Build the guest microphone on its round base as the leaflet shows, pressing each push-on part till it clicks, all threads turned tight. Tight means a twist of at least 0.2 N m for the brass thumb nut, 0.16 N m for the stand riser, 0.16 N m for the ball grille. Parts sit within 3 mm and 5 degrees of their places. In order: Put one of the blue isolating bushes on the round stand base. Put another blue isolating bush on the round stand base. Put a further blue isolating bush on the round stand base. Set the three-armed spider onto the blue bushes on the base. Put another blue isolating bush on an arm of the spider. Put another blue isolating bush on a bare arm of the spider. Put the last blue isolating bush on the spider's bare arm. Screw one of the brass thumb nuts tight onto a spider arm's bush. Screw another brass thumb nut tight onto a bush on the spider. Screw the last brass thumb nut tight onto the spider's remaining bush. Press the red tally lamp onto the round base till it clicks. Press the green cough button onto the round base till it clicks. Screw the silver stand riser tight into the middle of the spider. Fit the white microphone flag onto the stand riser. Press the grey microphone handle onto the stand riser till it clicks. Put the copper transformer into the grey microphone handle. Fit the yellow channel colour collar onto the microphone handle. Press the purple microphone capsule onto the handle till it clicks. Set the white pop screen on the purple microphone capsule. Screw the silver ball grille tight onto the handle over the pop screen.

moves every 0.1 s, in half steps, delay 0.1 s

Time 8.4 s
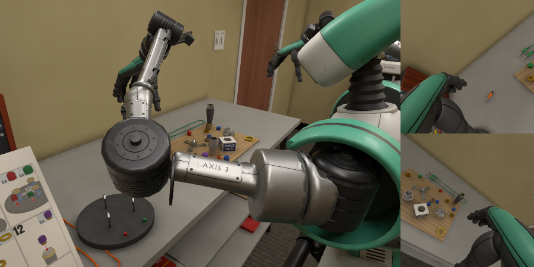C523 R583550504499600500420499560096t515488623i521606624m504606625r487607622l472604602e679532467 L467559430500600500581500441096t515512623i521394624m504394625r487393622l472396602e485552341

hold
Lm500502500
Li498500500m500519499r500511501l500502501
Li496500500m500544485r500542494l502524507
Li495500500m501556462r502564467l506554496
Lm502542456r503552448l507562468
Li498500500m502519468r502524453l504539454
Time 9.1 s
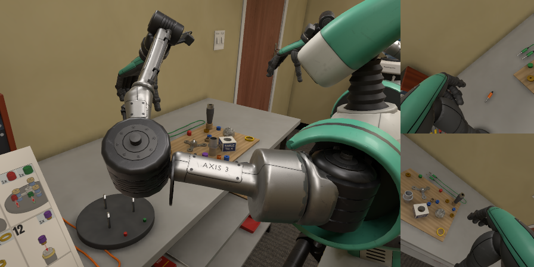C523 R583550504499600500420499560096t515488623i521606624m504606625r487607622l472604602e679532467 L467559430500600500581500441076t515512623i517395624m505447600r488449604l476436606e485552341

hold
Lm501501494l500499484
Lm500500495r500500498
Lr500500498l501501497 B501497500
Ll501500498 B502488501
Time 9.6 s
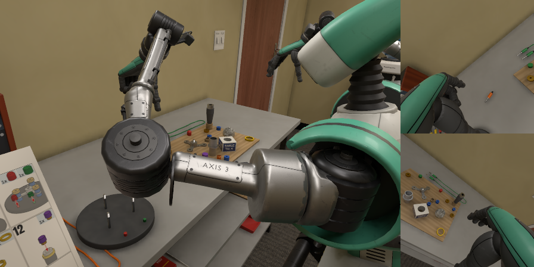C523 R583550504499600500420499560096t515488623i521606624m504606625r487607622l472604602e679532467 L467559430500600500581500441072t515512623i516395624m506457575r490460567l478461562e485552341

R501500502 B504475502
B506463503
L507498510 B508453504
B510444505
B511438505
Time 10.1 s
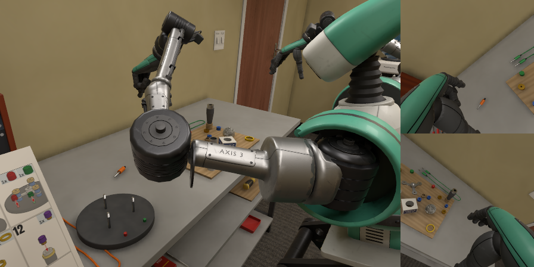C523 R590550519499600500419500559096t515488623i521606624m504606625r487607622l472604602e685532480 L474559444500600500581500441072t515512623i516395624m506456574r490460566l479461560e492552353

B512436505
B512435505
B511436505
B510440505
B509448504
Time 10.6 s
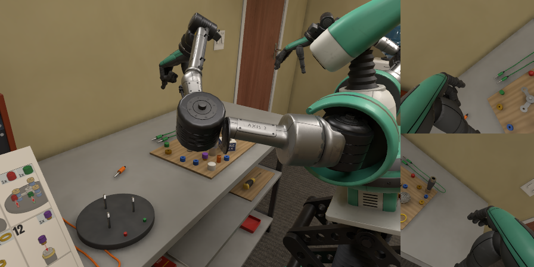C523 R602550550499600500418500558096t515488623i521606624m504606625r487607622l472604602e697532512 L488559472500600499582500443072t515512623i516395624m506456574r490460566l479461560e507552381

B508457504
B506467503
B504478502
hold
hold
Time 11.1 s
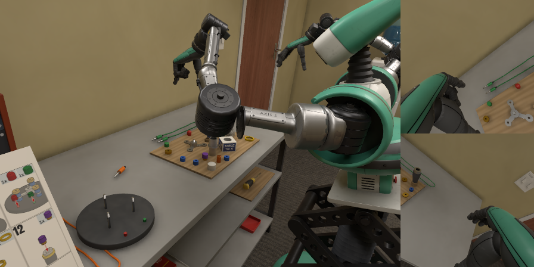C523 R609551567499600499418500557096t515488623i521606624m504606625r487607622l472604602e705532532 L495559488500600499583500444072t515512623i516395624m506456574r490460566l479461560e516552399

hold
hold
hold
hold
E509497
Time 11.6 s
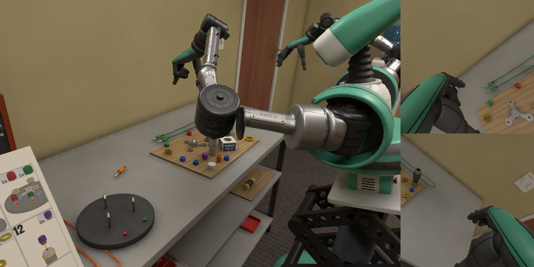C523 R608550566499600500418500557096t515488623i521606624m504606625r487607622l472604602e705532532 L495559487500600500583500444072t515512623i516395624m506456574r490460566l479461560e517552399

E532489
E563478
E590469
E599466
E585471
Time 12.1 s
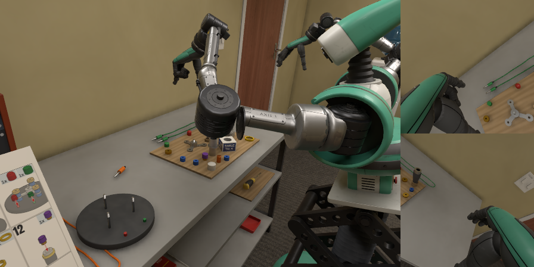C523 R608550566499600500418500557096t515488623i521606624m504606625r487607622l472604602e705532532 L495559487500600500583500444072t515512623i516395624m506456574r490460566l479461560e517552399

E555481
hold
hold
hold
hold
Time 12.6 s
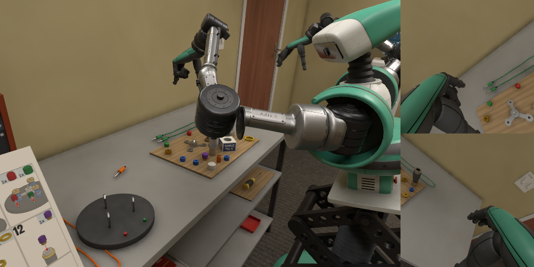C523 R608550566499600500418500557096t515488623i521606624m504606625r487607622l472604602e705532532 L495559487500600500583500444072t515512623i516395624m506456574r490460566l479461560e517552399

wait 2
L500508492500502500500t500497501i500503501
L499520482500506500500t500491501i500508501
L496548470500514500500t500489501i500511501
L498572462500524500500t500488500i500512500
L497588454500528500500t500489500i500513500
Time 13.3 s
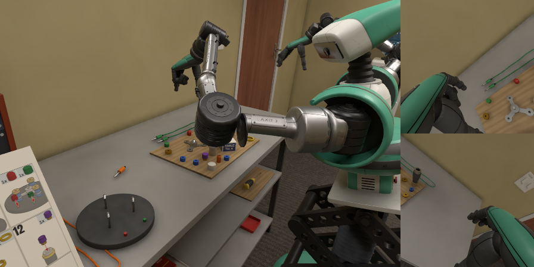C523 R608550566499600500418500557096t515488623i521606624m504606625r487607622l472604602e705532532 L494566483499600499579500438057t515503624i516405625m506456574r490460566l479461560e516555394

L497592452502530498500t500488500i500513500
L499594452502526498500t500486500i500514500
L501592454500518500500t500487500i500513500e527524422
L502586464500510500500t500489500i500511500
L500578474t500491500i500504500
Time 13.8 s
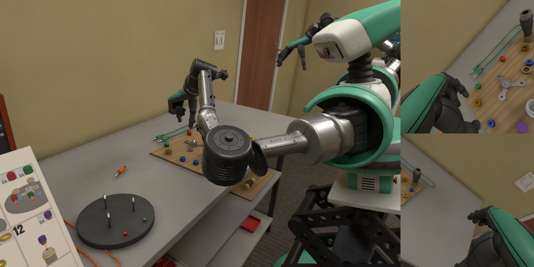C523 R608550566499600500418499557096t515488623i521606624m504606625r487607622l472604602e705532532 L494590471499600500563500423028t515484624i516425625m506456574r490460566l479461560e521566373

L501562488t500503500
L500542496t501491498i501512498m500500499r500500499l500500499
L500520500t500499500i499501500m500500501r500500501
Lt500491499i500507499m500500499r501500500
Lt501477494i502520494m500500498r500499498l500500498
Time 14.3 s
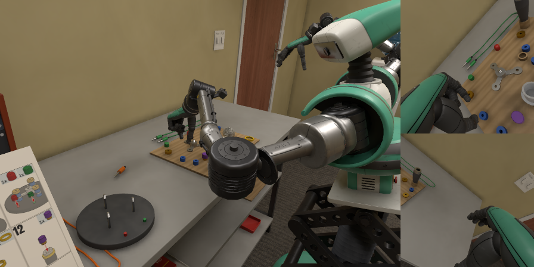C523 R608550566499600500418500557096t515488623i521606624m504606625r487607622l472604602e705532532 L494602469500600500563500422017t516476624i516433625m506457574r490460566l479461559e524569367

Lt499501501i499497501m500500501r500499500l501500500
Lm500500501r500500501l500500501
hold
hold
L500498498i500499500
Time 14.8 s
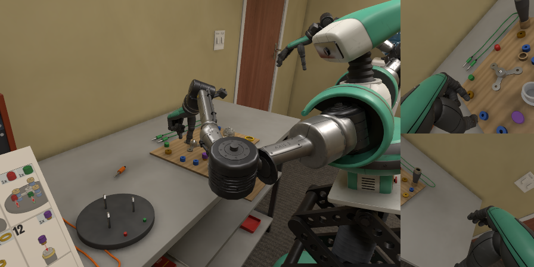C523 R608550566499600500418500557096t515488623i521606624m504606625r487607622l472604602e705532532 L494601469500600500563500422018t515476625i515430626m506457574r490460566l478461560e524569367

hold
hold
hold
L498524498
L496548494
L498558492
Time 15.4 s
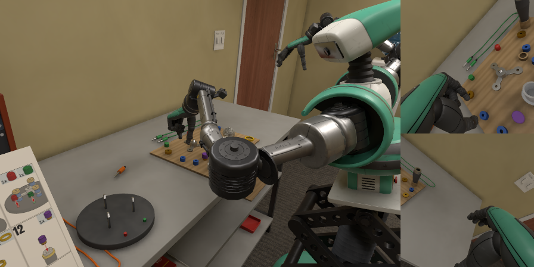C523 R608550566499600500418499557096t515488623i521606624m504606625r487607622l472604602e705532532 L494603468500600500563500422019t514477625i515430626m506457574r490460566l478461560e524570367

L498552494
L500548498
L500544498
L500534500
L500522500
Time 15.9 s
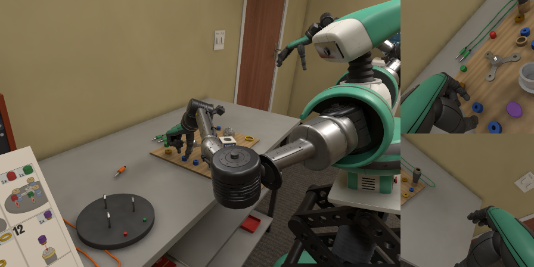C523 R608550566499600500418499557096t515488623i521606624m504606625r487607622l472604602e705532532 L493616467500600500563500422019t514477625i515430626m506457574r490460566l478461560e526573365

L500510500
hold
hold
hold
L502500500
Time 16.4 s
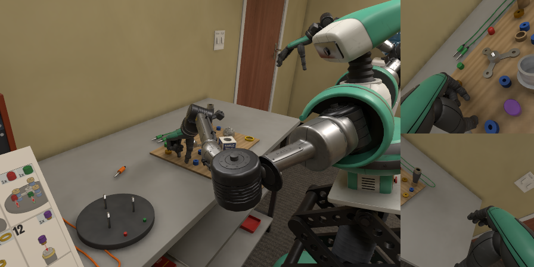C523 R608550566499600500418499557096t515488623i521606624m504606625r487607622l472604602e705532532 L493620467500600500563500422019t514477625i515430626m506457574r490460566l478461560e526574365

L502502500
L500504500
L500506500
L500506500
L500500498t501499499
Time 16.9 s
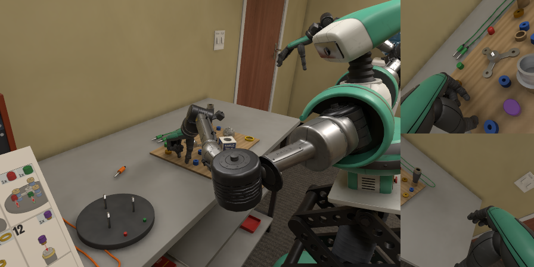C523 R609550566499600500418499557096t515488623i521606624m504606625r487607622l472604602e705532532 L493620467500600500563500422019t515477625i515430626m506457574r490460566l478461560e526574365

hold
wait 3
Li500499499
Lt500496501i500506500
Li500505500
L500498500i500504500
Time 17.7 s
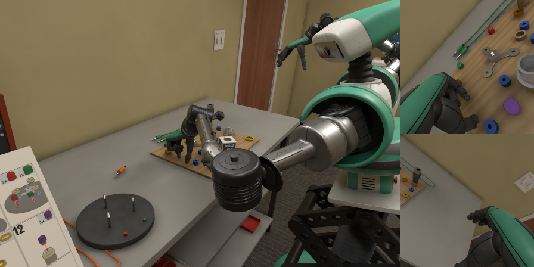C523 R608550566499600500418500557096t515488623i521606624m504606625r487607622l472604602e705532532 L493620467500600500563500422017t515476624i515431625m506457574r490460566l478461560e526574365

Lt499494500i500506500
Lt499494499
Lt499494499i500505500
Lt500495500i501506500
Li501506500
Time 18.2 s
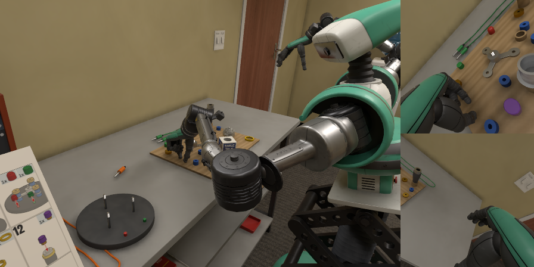C523 R608550566499600500418500557096t515488623i521606624m504606625r487607622l472604602e705532532 L493620467500600500563500422005t515468624i515438626m506457574r490460566l478461560e526574365

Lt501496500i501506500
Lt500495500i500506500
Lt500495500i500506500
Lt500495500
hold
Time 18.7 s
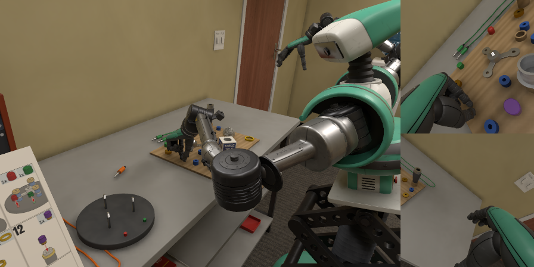C523 R608550566499600500418500557096t515488623i521606624m504606625r487607622l472604602e705532532 L493620467500600500563500422000t515462625i516447626m506457574r490460566l478461560e526574365

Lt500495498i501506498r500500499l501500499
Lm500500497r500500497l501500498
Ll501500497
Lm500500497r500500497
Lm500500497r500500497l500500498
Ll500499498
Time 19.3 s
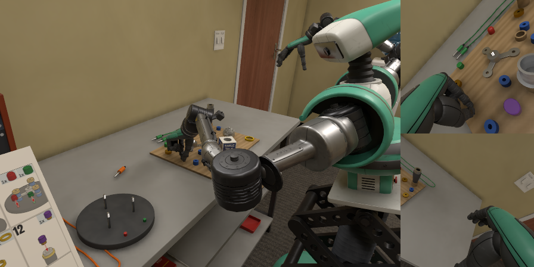C523 R608550566499600500418500557096t515488623i521606624m504606625r487607622l472604602e705532532 L493620467500600500563500422000t515460624i517449625m506457570r490460562l479461557e526574365

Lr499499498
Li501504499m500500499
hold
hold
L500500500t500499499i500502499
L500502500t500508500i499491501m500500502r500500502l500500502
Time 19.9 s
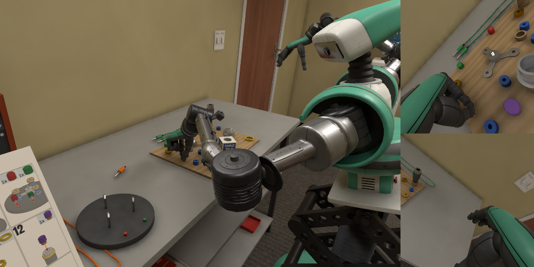C523 R608550566499600500418500557096t515488623i521606624m504606625r487607622l472604602e705532532 L493620467500600500563500422000t515460624i517449626m506457568r490459561l479460555e526574365

L500500500t500518500i498477501m500500505r500501505l500501504
L500496500t500520500i498476500m500500506
L500486500t500515500i498477499m500500502r500500502
L500472500i499489499m500500501r500500501
L502454500500498500500t500502500i500498499
